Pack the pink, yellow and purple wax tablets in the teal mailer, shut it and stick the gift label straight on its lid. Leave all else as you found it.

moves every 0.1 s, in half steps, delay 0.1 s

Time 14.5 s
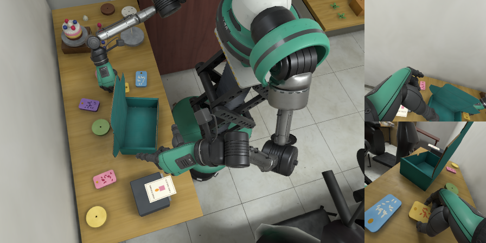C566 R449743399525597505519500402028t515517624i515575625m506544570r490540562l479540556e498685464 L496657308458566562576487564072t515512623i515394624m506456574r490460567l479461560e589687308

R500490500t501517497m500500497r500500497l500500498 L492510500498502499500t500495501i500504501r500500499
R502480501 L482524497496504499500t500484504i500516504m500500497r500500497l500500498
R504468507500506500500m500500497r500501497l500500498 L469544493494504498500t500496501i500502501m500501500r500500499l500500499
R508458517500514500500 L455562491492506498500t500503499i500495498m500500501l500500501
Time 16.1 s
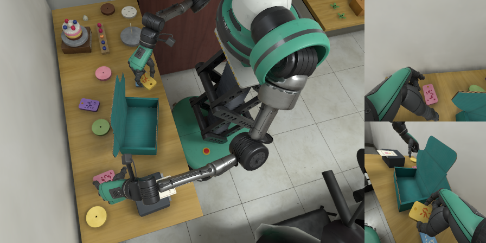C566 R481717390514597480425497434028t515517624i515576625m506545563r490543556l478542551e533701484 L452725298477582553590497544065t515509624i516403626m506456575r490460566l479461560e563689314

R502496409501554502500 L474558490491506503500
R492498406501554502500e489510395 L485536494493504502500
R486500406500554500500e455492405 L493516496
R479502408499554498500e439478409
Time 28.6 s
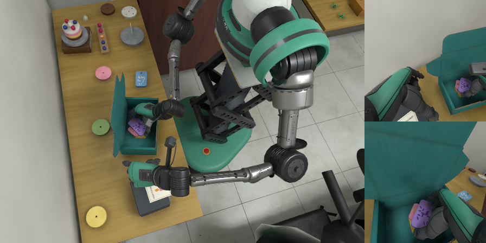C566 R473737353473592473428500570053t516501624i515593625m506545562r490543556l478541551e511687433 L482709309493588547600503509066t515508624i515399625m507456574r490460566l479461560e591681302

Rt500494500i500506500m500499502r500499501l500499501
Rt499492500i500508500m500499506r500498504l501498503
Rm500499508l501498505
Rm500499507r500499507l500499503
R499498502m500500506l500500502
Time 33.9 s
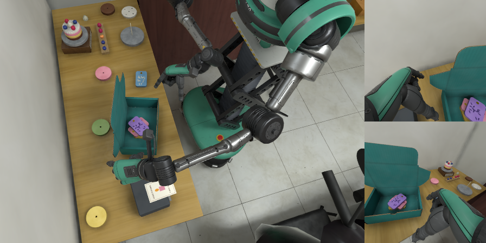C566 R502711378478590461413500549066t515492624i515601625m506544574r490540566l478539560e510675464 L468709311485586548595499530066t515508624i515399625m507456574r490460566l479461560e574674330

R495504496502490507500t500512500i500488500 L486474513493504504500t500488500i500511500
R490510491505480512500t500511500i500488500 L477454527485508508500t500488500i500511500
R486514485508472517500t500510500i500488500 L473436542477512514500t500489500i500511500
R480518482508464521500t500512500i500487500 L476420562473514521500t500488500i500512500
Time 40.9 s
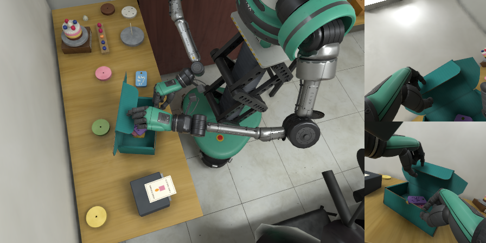C566 R492730368470583453409460488000t517542624i516554625m506545562r490543555l478541551e505670470 L475706348426565515566575499022t515477625i514423625m507457574r490460564l478461558e610686331

R500498500t498511496i502485494 L515472500500500473500i501509500
Rt500501500i500500501 L518452501499498466500l501500501e490518520
Rt500499500i500501500 L517434499500498465500e475502501
Rt500499499i500501499 L513426498499498466500
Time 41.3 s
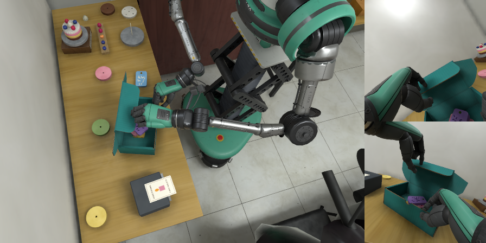C566 R492730368470583453409460487000t516540624i516556627m506545562r490543555l478541551e505670470 L479699348441580515580559499017t515477625i515433625m507457574r490460566l479461559e608690335

Rt500498500i500501499 L520434487503498470500t500498499i500501500
R500496500t500499500i500503499 L535454467507494475500t501491498i501506499m500500499r500500499l500500499
R500486500t499492500i499510499m500499504r500498504l500499503 L537482440514490479500t500489497i501508498m500500497r500500497l500500498
R500472500t499489500i499510499 L524508413521488479500t499500500i499499500m500499500r500500501l500501500
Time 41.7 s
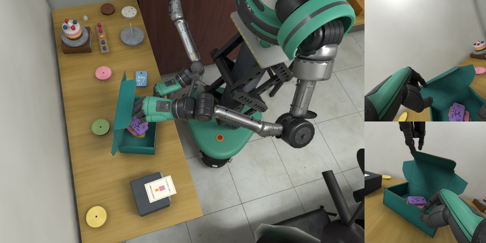C566 R492729368470583453409460487000t516538624i516558626m506545563r490543556l478541551e505670470 L485687343458589517591542503010t516472624i516437625m507457574r490460565l479461559e606684328

R493460510499506498500t499495500i499503500m500499508r500497504l501497504 L497530397523488480500t500499500i500501500r500500501l500500501
R481452528496512493500t500496500i500502500r500499505l501499505e484478526 L467544394525490480500t501492498i501508498m500500499r500499499l500500499
R465454548494518486500t500499500m500500503l500500503e481476544 L442554406527492479500t500501501i500499501m500500501r500500501l500500501
R449460568493524481500i500501500m500500502r500500504l500501503e482478561 L430558419528492477500i499494502r500500501l500500501
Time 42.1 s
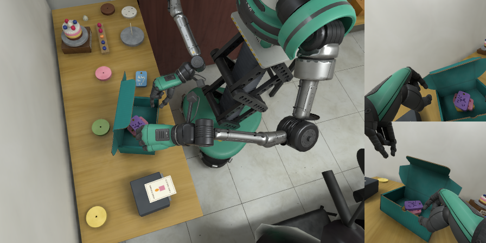C566 R491722371470583453408462492009t515530624i515564625m507543570r490540561l479539555e503667473 L484693324469591528595528515005t516468623i516441624m507456573r490460565l479461559e602681326

R441470579494528477500m500500502l500500502e487482571 L426556434526490476500l500500501
R440474576494526477500r500500502e490480568 L428548454522490482500
R442480570496524478500m500500502e493480560 L430544469517490484500
R433482564497524476500m500500502r500500501l501500501e496480555 L439538480510492486500
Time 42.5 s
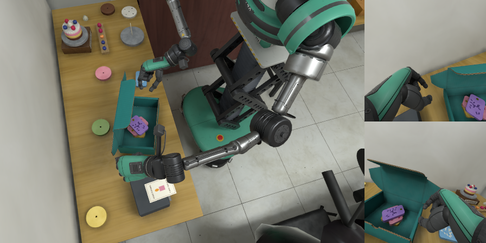C566 R479714386474585454403476511011t515529624i515566625m507543572r490540565l478539559e500663487 L470704310481587545597508525011t515471624i515435626m507456574r490460566l478461560e578674328

R419480555493526473500e498478549 L450526487504494493500
R423482542491524474500e499480533 L466516494501496496500
R442488527493516481500e499486518
R467490511495508490500
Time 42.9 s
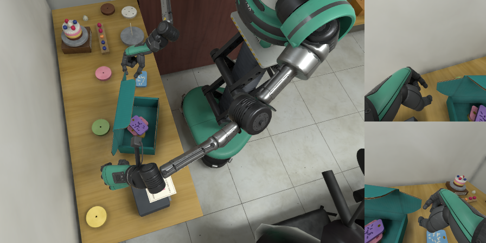C566 R464711398482586453404496529011t515529624i515566625m507543574r490540566l479539560e499658497 L460711307486585550596499529011t515471624i515435626m507456575r490460566l478461560e561663333

R489494501
R498498499
R500500500
L499500502
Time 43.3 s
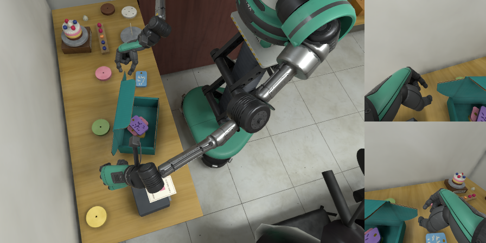C566 R460709399484586452405501532011t515529624i515566625m507543574r490540566l479539560e499657499 L459711307485586549596499529011t515471624i515435626m507456575r490460566l478461560e560662334

hold
hold
R502502501
hold
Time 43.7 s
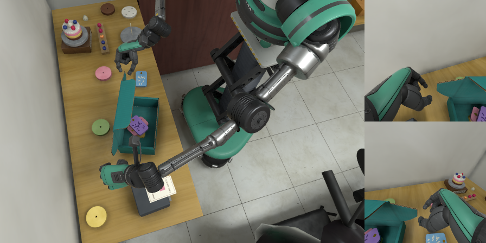C566 R460710399484586452405501532011t515529624i515566625m507543574r490540566l479539560e499658499 L459711307485586549596499529011t515471624i515435626m507456575r490460566l478461560e560663334

hold
hold
R501498498500504500500 L496500505
R502498494500506500500t500502500i500497500 L494500515t500497500i500504500
R504500487500506500500t500504500i500495500 L490500526500502500500t500494500i501506500
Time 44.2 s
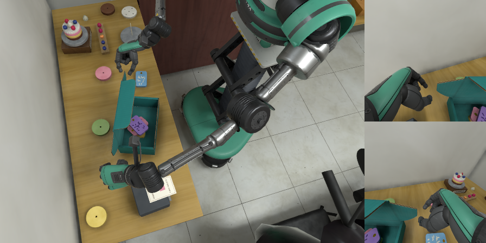C566 R460710399483586452406501534011t515529624i515566625m507543574r490540566l479539560e499658497 L459711308485586549596499529011t515471624i515435626m507456575r490460566l478461560e560663334

R504500478500506500500t500504500i500495500 L490500533i501507500
R502498471t500504500i501495500 L493500538500502500500t500495500i501507500
R499498466500502500500t500504500i501495500 L499500537t500496500i501506500
R500498471i501495500 L502498530t500496500i501507499
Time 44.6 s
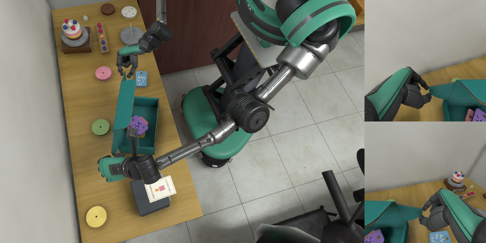C566 R460710394482586453407501537003t515533624i516560626m507543574r490540566l479539560e499659491 L457711315486586549596500528000t515465624i516443626m507456575r490460566l478461560e563668335

R500498479t499504500i500495500 L502498521t500496500
R499500489t499504500i500495500 Lt500496500
Rt500504500i501495500 L501500504t501495498i501506498m500500499
Rt500504500 Lt502486495i502515494m500500497r500500497l501500498
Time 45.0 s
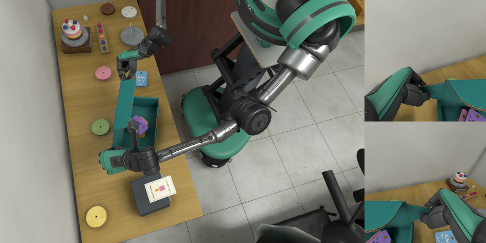C566 R460710391481586453407501538000t515538624i516554626m507543574r490540566l479539560e499660488 L457711319486586549596500528000t514462625i517447626m507456575r490460566l478461560e564670335

Rt501504499i501494498 Lt504478490i504524488
Rt502513495i502485494m500500498r500500498l500500498 Lt504477489i505524487m500500497r500500497l501500497
Rt503521491i504478489m500500497r500500497 Lt505476490i505524488m500500497r500500497
Rt502517493i503482492m500500497l501500497 Lm500500497r500500497l501500497
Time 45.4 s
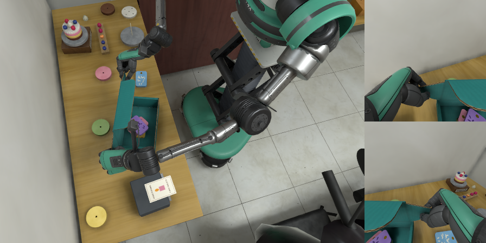C566 R460710390482586453407501537000t515539624i517552625m507543572r490540564l479539558e499660488 L457711319486586549596499528000t514460624i517449625m507456570r490460563l479461557e564670335

Rm500500497r500500497 Lm500500497r500500497
Rm500500497r500500497l501500498 Lm500500497r500500497l500500498
Rt502509497i500489496m500500497l500500498 Lm500500497l500500498
Rm500500497r500500497l500500498 Lm500500497r500499497l500500498
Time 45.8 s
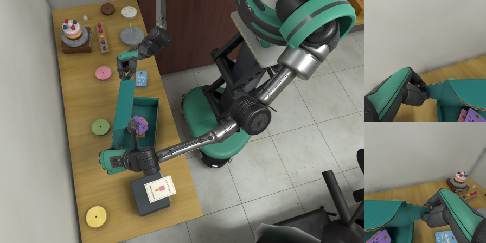C566 R460710390482586453407501538000t515540624i519552626m507543569r490540561l479539556e499660488 L457711319486586549596499528000t514460624i517449625m507456567r490460560l479461554e564670335

R500498500500504500500m500500497l500500498 L502500501500496500500
R502498501500510500500m500500497r500501497l500501498 L502500501500490500500m500500497l500499499
R504498499498520499500e499502481 L504500499502482499500
R507498498494530498500m500501498l500501498 L506500500505470497500m500499498r499499499l500499499
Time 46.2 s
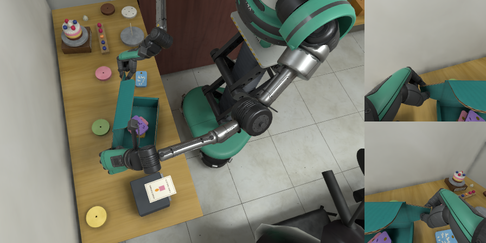C566 R460710391479586454409501542000t514539624i516552626m507543565r490540558l479540553e499660487 L457711319484586549594499533000t514460624i517449625m507456564r491459557l479460552e565671335

R509498498494538498500t503511496m500501498r499501498 L508500500505462497500
R511498497494542498500 L510500501505458497500
R511500497492544498500e510512453 L512500501507456496500t507477489r500498499l500499499
R514500496490542497500m500501499r500502499l500501499 L514500502507458496500
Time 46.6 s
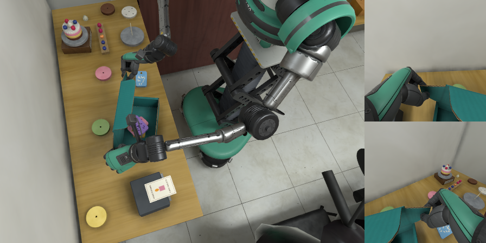C566 R461710390468584457425505566000t513539624i516552626m507544563r490541556l478541551e500663479 L459711319472584546582495557000t512460624i517449625m507455562r490458556l478459552e573677334

R514500494490538497500t505511496 L515500505509460497500
R517500492490536497500 L517502505511462497500
R519500493488536499500t506512496i502488495 L519502508513464498500
R520500489487536500500t507514495i503485494 L520502510513466498500
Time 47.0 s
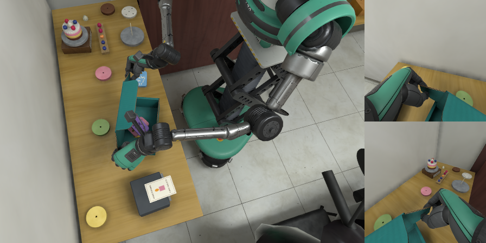C566 R464710389458582462446512584000t512539623i516552626m507545562r490543556l478542551e503666470 L462711319462582542562489578000t511459623i517448625m507455562r490457556l478459551e578682335

R521502485485534502500t508517494i503483492 L521504513515468500500t510478490
R522502482484530504500t508518493i503480491 L523506515516470503500
R523504480486524506500t508518492i502477488e531528467 L523506519517474505500
R522502475486520511500t509519491i502474486e541542466 L522506525515480506500
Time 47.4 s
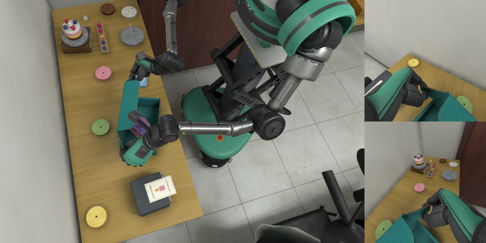C566 R469710387447577466470521593000t512543622i518553626m507545562r490543556l478542551e509671462 L467712321450577540540480589000t512459623i517448625m507455562r490457556l478459551e584688338

R523504471490514512500i503474487e546542466 L521508529510486509500
R520506466494506513500t511520491i505476488e544532465 L519510533507494511500
R515506465497502512500i505476488e537522467 L514510536507498511500
R511506464499500512500e532514468 L510510536505500510500
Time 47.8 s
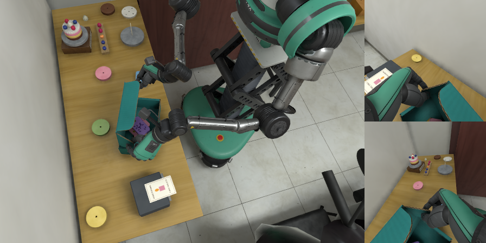C566 R472711381438571467475522594000t513541623i516552625m507545562r490543556l478542551e518678454 L471713327441571539535478591000t515461624i517448625m507455562r490457556l478459551e591693342

R510508467498498514500e532514470 L509512534502502513500
R511512470499496516500e536518477 L512516531501504517500
R514518475500496521500e545526482 L515524525504504520500
R518526482498496527500e557538490 L515532519505504525500t502478490
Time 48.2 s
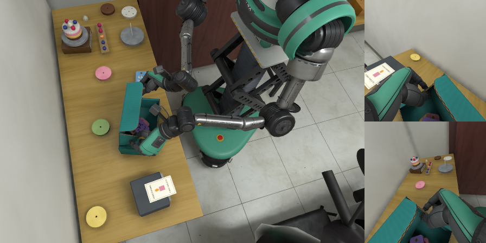C566 R474713377431565469474519595000t517540623i516555626m507545562r490543556l478542551e523681450 L473714331434565538536482592000t518460623i516446626m507455562r490457556l478459551e596696344

R520530489497494524500t504521490e560544501 L516536511505504525500
R519532493498492520500e554540508 L517540507504504520500
R515530500499492512500t501511496i502486495e538532511 L512540501503500511500
R509524505498492506500t500500501i500501500e520522518 L509536498501492504500
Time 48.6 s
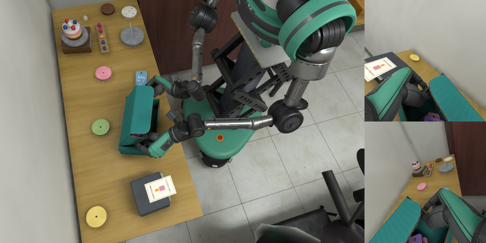C566 R479719377420552469471513595000t517540623i516555626m507545562r490543556l478542551e536690449 L477719330423552537537488592000t518460623i516446626m507455562r490457556l478459551e607700350

R505518506500492500500t501499500e504514520 L505530497500486500500t501478491i505527487
R500510506t501499500i500502500e495508515 L502524499498486499500
R499504504t501498499i500501499 L500516500499490498500
R498500501t500498500i499502500
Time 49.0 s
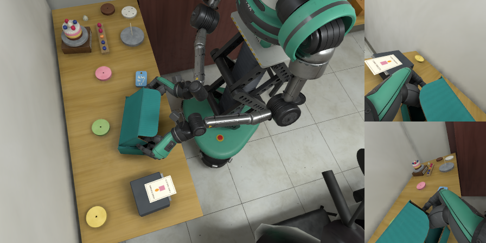C566 R479721378421552467469513594000t517538624i516557626m507545562r490543556l478542551e537691452 L478722329419551529528491595000t517462624i517449625m507455562r490457556l478459551e607703357

Rt500491500i499510499m500499504r500498504l500499503 Lt502476490
Rt498488501i499512500
Ri499509500m500499508r500498507l501498506
Rm500500505l501499503
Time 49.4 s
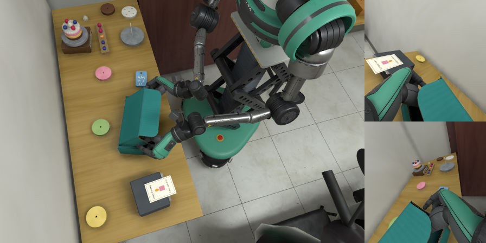C566 R479721378421552466468513594012t516529624i515567626m507544566r490541559l478541553e536692452 L478723329419551528527490596000t517461624i517449625m507455562r490457556l478459551e606703359

Rm499500504
R504500499m499500502r500500502l500500502
R515500500m500500502r500500502
R529498500i500499499m500500502r500500502
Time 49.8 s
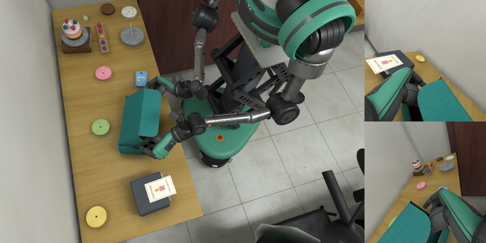C566 R480721378421552466468513594016t515525624i515569626m506544571r490540564l478540557e537692452 L478723329419551528527490596000t517461624i517449625m507455562r490457556l478459551e606703359

R545498503500498500500m500500502r500500502l500500502
R551494511501492496500m500500502e503514526
R549484525502482492500e474512553
R536476540503470484500t499494500i500506500m500500501
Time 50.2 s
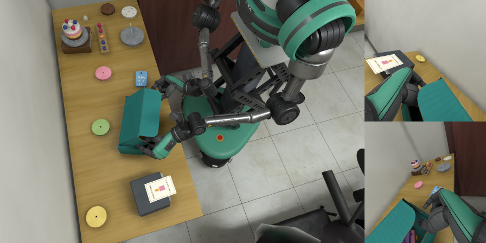C566 R491719381425554461462513592016t515525624i515568625m506544574r490540566l478540559e537695458 L478723329419551528527490596000t517461624i517449625m507455562r490457556l478459551e606703359

R517468549502458478500t499488500i500512500
R497462547502452473500t500484500i500516500
R477456537502450473500t500482500i500517500 Lt501476489
R464454525501448475500t500482500i500517500e452476584
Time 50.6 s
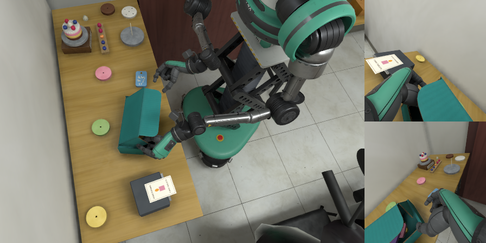C566 R493713388449564443440520577036t515512625i515582625m506544574r490540566l478540559e531696474 L478723329419551528527490596000t517461624i517449625m507455562r490457556l478459551e606703359

R455452512501448475500t500482500i500516500e450466569
R448452493503448476500t500484498i500515498e453462540
R443458468504446478500e453462509
R443472446504446478500e454462480
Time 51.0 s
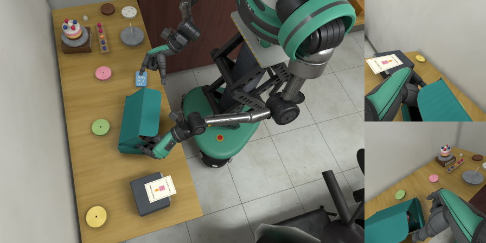C566 R485703389486571431420532550068t515490624i515603625m506544574r490540566l478540559e521690488 L478723329419551528527490596000t516461624i517449625m507455562r490457556l478459551e606703359

R445486425505448476500e458460452
R452500415505448476500
R459512413505448476500
R464520416505448476500
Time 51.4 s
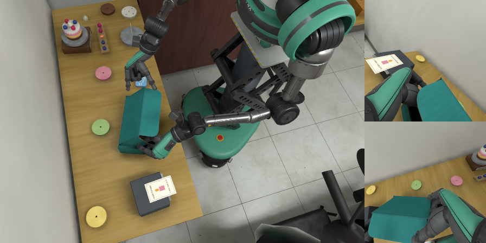C566 R475701373525572435413546518070t515488623i515602625m506544574r490540566l478540559e512682479 L478723329419551528527490596000t516461624i517449625m507455562r490457556l478459551e606703359

R469526422504450478500
R476530434503460482500
R483534453504472487500
R491534474504484493500e502462451 Lt501488496i502513495
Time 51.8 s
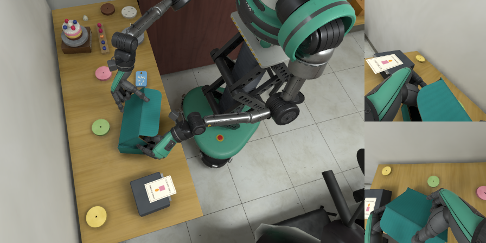C566 R470705358555567450420559490070t515488623i515603625m506544574r490540566l478540559e509670460 L478723329419551528527490596000t516461624i517449625m507455562r490457556l478459551e606703359

R495528490e497478480 Lt500499500i500499500
R496518499e497492497 Lt500501500
R499510502500500500500 Lt499501500i499499500
Lt500502500i500499500
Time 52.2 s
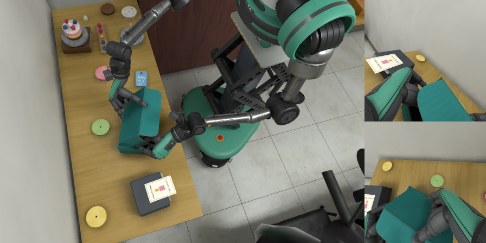C566 R469710356559566453421560487071t515487623i515603625m506544574r490540566l478540559e509665453 L478723329419552528527490596000t516463624i517446626m507455562r490457556l478459551e606703359

Lt500502500i500498500
L504500499t500508500i499489499m500501504r500502504l500500502
Rt500501500 L511500499t499512500i498483498m500502507r500501503l500501503
L526500497t499509500i498487499m500501505r500502507l501502506
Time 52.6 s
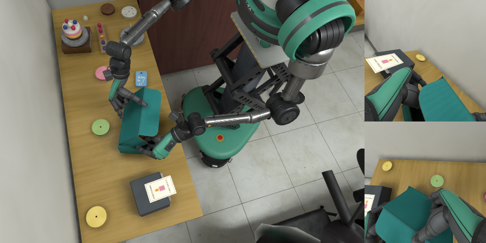C566 R469710357559566453422561487071t515487623i515603625m506544574r490540566l478540559e509665454 L479724329420552529527490596009t516470624i516437625m507456566r490458558l478459552e607703359

L543500496i499495500m500502504r500500504l500501503
Rt500502501 L557496496498502501500m499500505r500500504
L566492503495508503500i500501501m499500505r500500502l500500502
R502502499 L570482517491518503500m500499504r500500502
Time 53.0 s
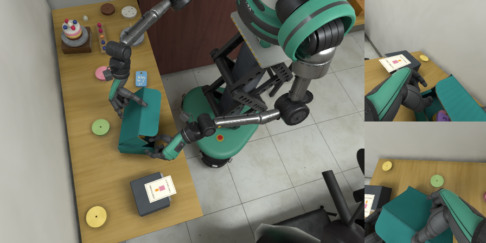C566 R469710357559566454422561487071t516487623i515603625m506544574r490540566l478540559e509665453 L489723328420552529528491595016t515475624i515431625m506458571r490459563l478460556e615703358

R504504499t499502500 L569474533486530504500e593452446
R506506500 L563466548481538507500r500501501l501500502e587436430
R508508500t499503500 L552460557479544508500r500501501e572424425
R508508500t498503500 L536458567477548508500r500501501e548422422
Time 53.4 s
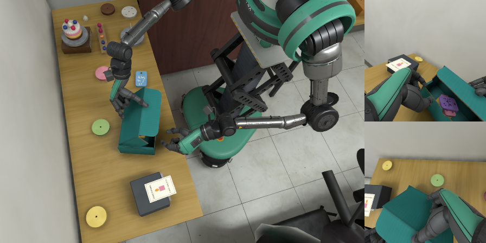C566 R470711356559566454422561487071t516487622i515603625m506544574r490540566l478540559e509665454 L503717337425553540549503587016t515475624i515431626m507457574r490459565l479460559e634694349

R506506500 L517454576477550508500e520422418
R504508499t498503500 L499458573479544506500e493436425
R502506499t498504501 L483460558484534506500l500501500e473452438
L477472537488524505500e467472455
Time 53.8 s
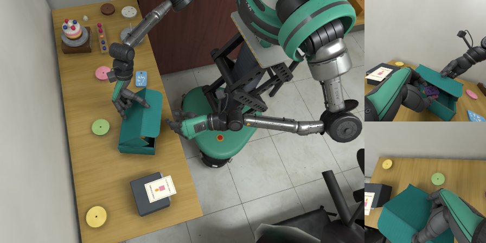C566 R472712356559566454422561487070t516489622i515603624m506544574r490540566l478540559e509667454 L506707353439557555575520563016t515475624i515431626m507457574r490460566l479461559e637677331

L478482517e472488475
L486492506
L493494502
L498498499500500500500
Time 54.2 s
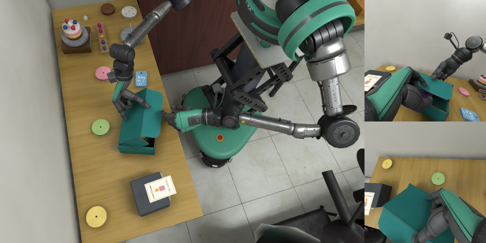C566 R472712356559566454422561487070t515489623i515603624m506544574r490540566l478540559e509667454 L503705356441558556578522559016t515475624i515431626m507457574r490460566l479461559e633676328

hold
hold
hold
hold
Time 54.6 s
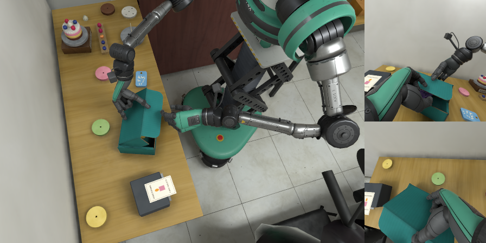C566 R472712356559566454422561487069t515489623i515603624m506544574r490540566l478540559e509667454 L503705356441558556578522559016t515475624i515431626m507457574r490460566l479461559e633675327

L498502499
hold
hold
hold
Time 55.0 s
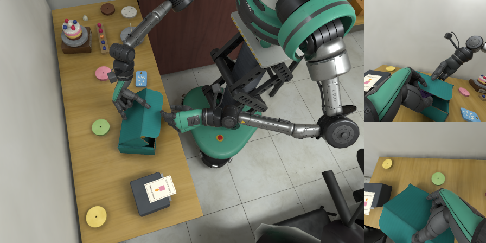C566 R472712356559566454422561487069t515490623i515604624m506544574r490540566l478540559e509667454 L503705355441558556578522559016t515475624i515431626m507457574r490460566l479461559e633676327

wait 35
Rt499502500
hold
hold
hold
hold
hold
hold
hold
hold
hold
hold
hold
hold
hold
hold
hold
hold
hold
hold
hold
hold
hold
hold
hold
hold
hold
hold
hold
hold
hold
hold
hold
hold
hold
L494504500
L487508500
